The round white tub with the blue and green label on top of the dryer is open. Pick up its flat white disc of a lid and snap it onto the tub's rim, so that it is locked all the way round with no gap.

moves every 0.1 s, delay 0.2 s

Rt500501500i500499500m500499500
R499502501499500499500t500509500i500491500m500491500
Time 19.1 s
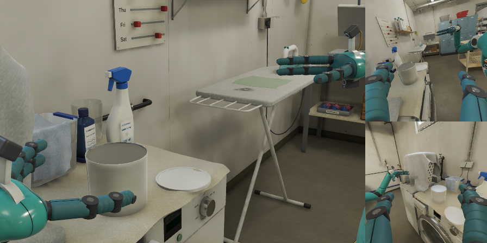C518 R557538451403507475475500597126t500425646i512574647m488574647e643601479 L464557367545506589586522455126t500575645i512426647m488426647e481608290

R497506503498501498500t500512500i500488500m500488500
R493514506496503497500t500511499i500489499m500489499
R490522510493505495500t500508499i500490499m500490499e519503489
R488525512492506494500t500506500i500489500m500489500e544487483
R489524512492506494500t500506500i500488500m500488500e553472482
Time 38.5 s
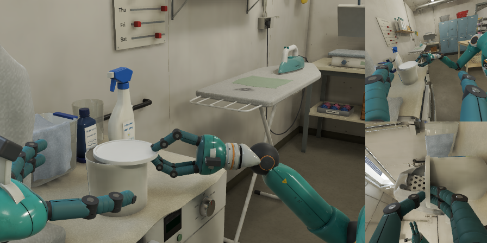C518 R484581452401490492490599500004t500491644i512510646m488513646e598637451 L464557367545506589586522455126t500575645i512426647m488426647e481608290

R501503500t500491501i500508501m500507500
R502502501500500498500t500492501
R504502501500500498500t500493501i500505501
R508500501i500503500
R511498502500500499500i500502500
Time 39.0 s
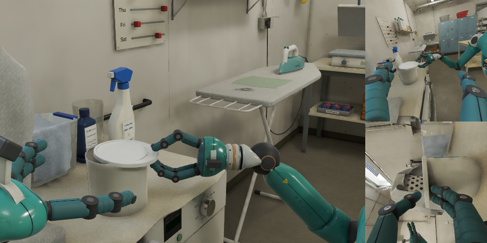C518 R485583452400494492494600500021t500481645i512518646m488519646e598637451 L464557367545506589586522455126t500575645i512426647m488426647e481608290

R511493504500500498500
R509488506500500496500
R504486505501500494500
R499486503501500493500
R493491502500500494500
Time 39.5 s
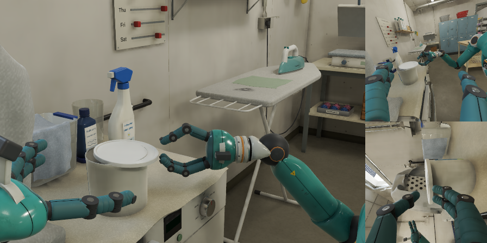C518 R490580454400499492499600500025t500479645i512520646m488520646e600635454 L464557367545506589586522455126t500575645i512426647m488426647e481608290

R488495501500500495500
R487498499500500496500
R489499499501500497500
R492499499
R494500500
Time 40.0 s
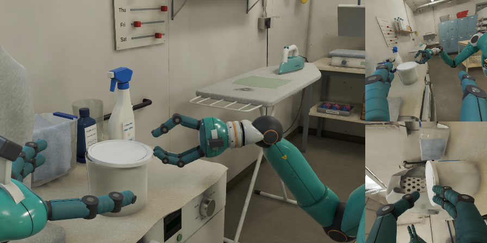C518 R485577454401508492508600501025t500479645i512520646m488520646e591629460 L464557367545506589586522455126t500575645i512426647m488426647e481608290

hold
hold
hold
R501495500t500505500i500496501m500495500
R501488500500499499500
R493478499500497497500t500505500i500495500
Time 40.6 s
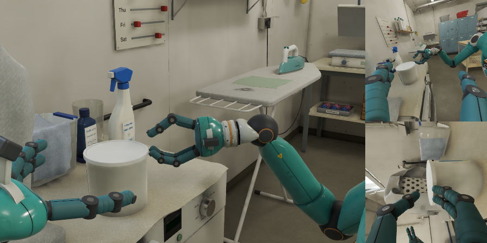C518 R483577454401509493509600501024t500479645i512520646m488520646e590628460 L464557367545506589586522455126t500575645i512426647m488426647e481608290

R482472497501496494500t500505500i500494500m500495500
R466476495501495491500t500505500i500494500m500495500
R455484495501495490500t500505500i500495500m500495500
R450495495501497491500t500505500i500494500m500495500
R451504495501499494500t500505500i500494500m500495500
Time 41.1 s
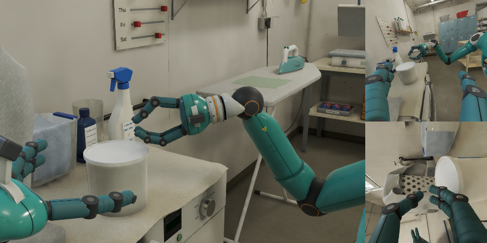C518 R473566453403519486519598503008t500487645i512512647m488512647e577616466 L464557367545506589586522455126t500575645i512426647m488426647e481608290

R462512496501500496500t500505500i500494500m500495500
R476516497t500502500i500499499m500498500
R489517499t500508497i500493497m500494498
R497515500500500500500t500518490i500485493m500485493
R500514500t500527482i500477488m500478488
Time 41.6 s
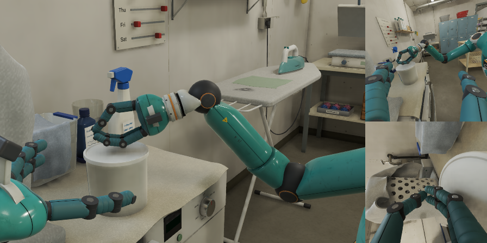C518 R454571451405527485527596504000t500494645i512505646m488506646e562606463 L464557367545506589586522455126t500575645i512426647m488426647e481608290

R500513500t500521487i500482491m500483491
R499516500t500514492i500489494m500491495
R498519500t500507496i500496497m500498498
Rt500501499i500501500m500503500
Rt500499500i500504501m500505501
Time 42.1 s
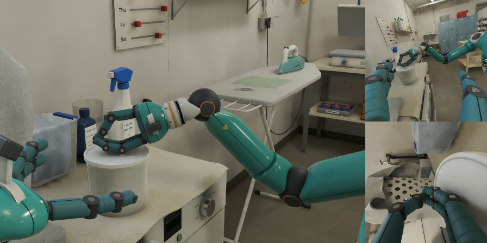C518 R454573451405527485526596505000t500497644i512500645m488500645e564608463 L464557367545506589586523455126t500575645i512426647m488426647e481608290

hold
hold
R498512501
R499505501t500501499m500506501
R501492501t500495500i500510502m500512502
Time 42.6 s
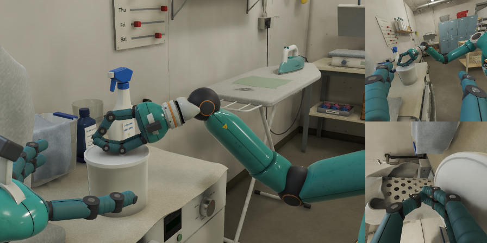C518 R454574451405528485528596505000t500494644i512500645m488500645e564608463 L464557367545506589586522455126t500575645i512426647m488426647e481608290

R505478501t500483501i500521502m500522502
R516467501t500476501i500521501m500522501
R528467502500500501500i500520500m500519501
R539477504t500490500i500512500m500511500
R547487505500500499500t500497500i500506500m500505500
